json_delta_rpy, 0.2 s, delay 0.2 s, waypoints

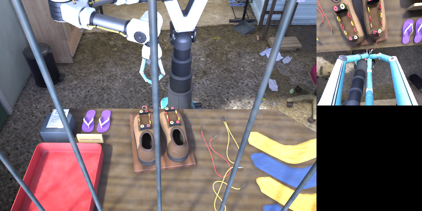R 358 -212 1006, 0 0 -100, -70 -72 0, 1, tips 0 -9 199, 4 4 199, -6 4 199. Base. Camera 1298 -305 1835, -69 8 -72, 14 99 -2

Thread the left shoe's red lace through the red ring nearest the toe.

{"arm": {"position": {"x": 55.1, "y": -16.5, "z": -42.5}, "rotation": {"roll": 6.9, "pitch": 4.8, "yaw": -13.6}, "grip": 0.00, "thumb": {"thumb_x": 0.0, "thumb_y": 7.1, "thumb_z": -2.3}, "index": {"index_x": -6.7, "index_y": -5.4, "index_z": -3.3}, "middle": {"middle_x": 6.1, "middle_y": -4.6, "middle_z": -2.7}}, "base": {"forward": -0.1, "left": 0.5, "turn_left": 0.0}}
